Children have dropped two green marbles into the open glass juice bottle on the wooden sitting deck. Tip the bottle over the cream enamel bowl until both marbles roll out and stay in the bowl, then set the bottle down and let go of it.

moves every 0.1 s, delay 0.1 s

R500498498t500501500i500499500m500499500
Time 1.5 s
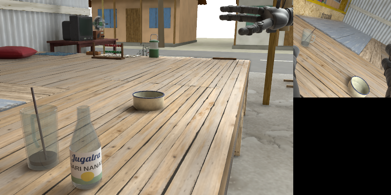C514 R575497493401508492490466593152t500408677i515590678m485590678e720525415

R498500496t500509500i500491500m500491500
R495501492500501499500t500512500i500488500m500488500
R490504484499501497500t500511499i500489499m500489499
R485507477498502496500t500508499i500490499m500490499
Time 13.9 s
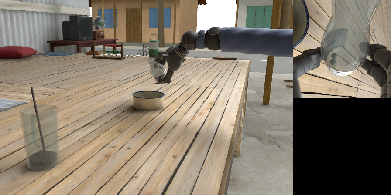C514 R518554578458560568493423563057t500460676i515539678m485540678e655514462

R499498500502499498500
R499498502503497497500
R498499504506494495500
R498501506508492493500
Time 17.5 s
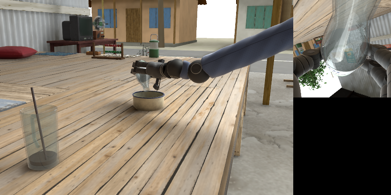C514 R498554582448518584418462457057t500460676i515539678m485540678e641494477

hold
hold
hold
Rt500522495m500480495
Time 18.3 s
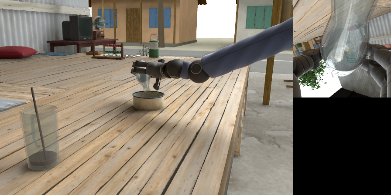C514 R499554582448518584418462457057t500460676i515539678m485540678e641494477

R500497499498500501500
R500497499495501503500
R501497499492501506500
R500496498489501508500
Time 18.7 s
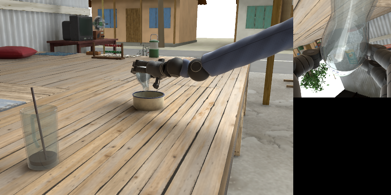C514 R498554582448520583419457460057t500460676i515539678m485540678e642494477

R501494499486502510500
R501493499485503511500e506501500
R503494499485503510500
R503493499485504510500
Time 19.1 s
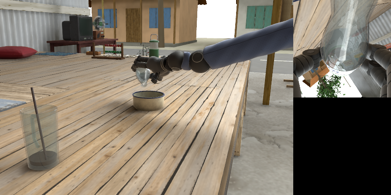C514 R499553582448529580426439474057t500460676i515539678m485540678e646495477

R505492499485504511500
R506492499485505511500
R508493500485505510500
R508493499485505510500e505503497
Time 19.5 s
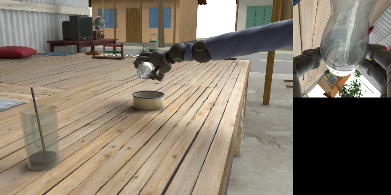C514 R501551582448539576436424494057t500460676i515539678m485539678e650497476

R510493500485506510500e505503497
R510494499485507510500e504505496
R510495499486507510500
R511496499486507511500
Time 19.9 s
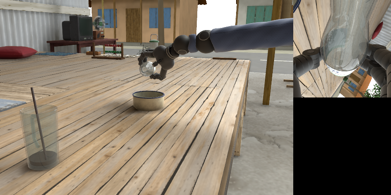C514 R505549582448547571448416518057t500460676i515539678m485539678e653498475

R513497499486507510500
R513496500486508510500
R513497500486509510500
R513498499486509510500
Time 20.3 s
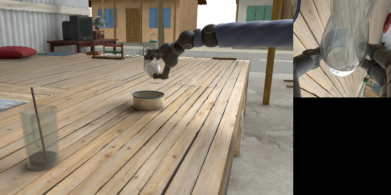C514 R511549582448554567465416541057t500460676i515539678m485539678e655502472

R514498498487509510500e501507495
R514497499487509510500
R515498500487510509500
R515500499487510509500
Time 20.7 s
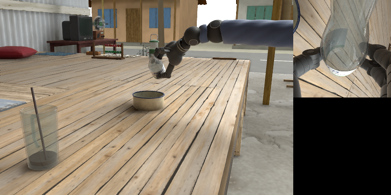C514 R517549582448559562485422561057t500460676i515539678m485539678e657506469

R515500500487510509500
R514502499488510509500
R513504499488511510500
R514505499488511510500
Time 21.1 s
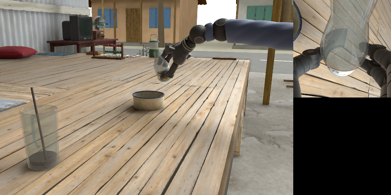C514 R523551582449563558505435576057t500460676i515539678m485539678e657511465

R514508499488511509500
R513509499488511509500e494509492
R512510499488512509500
R511510499489512509500
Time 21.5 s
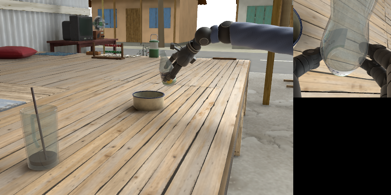C514 R529555583449566555527452584057t500460676i515539678m485539678e655516460

R510511499489512509500
R510511499489512510500
R508512498489512510500
R508512499489512509500
